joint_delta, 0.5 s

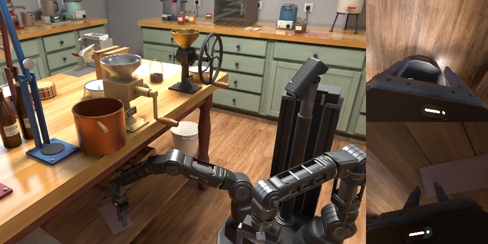R joints 57 45 -25 65 13 54 -55, 243 -750 253, -1 -1 -100, -39 -92 1, 42. L joints -70 19 -34 97 -6 79 38, 391 -16 587, 0 0 -100, 0 -100 0, 110. Torso joints 24. Camera 1106 127 1427, -77 -45 -45, -51 86 0

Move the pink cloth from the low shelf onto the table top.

R499502500503500488502500 L500501500500500500500500
